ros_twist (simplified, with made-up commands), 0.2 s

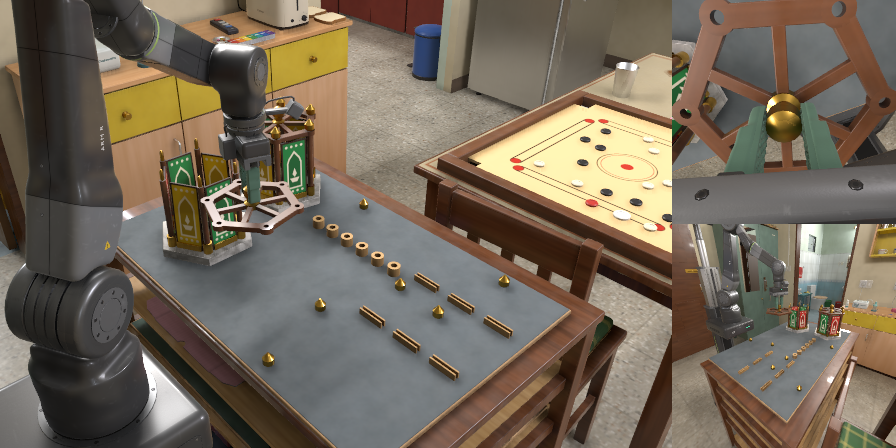R 439 126 231, 0 -1 -100, -31 -95 1, 25. Base. Camera -136 -717 830, 57 61 -55, 74 -68 0

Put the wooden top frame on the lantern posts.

twist: {linear: {x: 0.021, y: 0.228, z: 0.089}, angular: {x: 0.01, y: 0.00, z: -0.19}}
gripper: {position: 0.000}
cmd_vel: {linear: {x: 0.000, y: 0.000}, angular: {z: 0.00}}
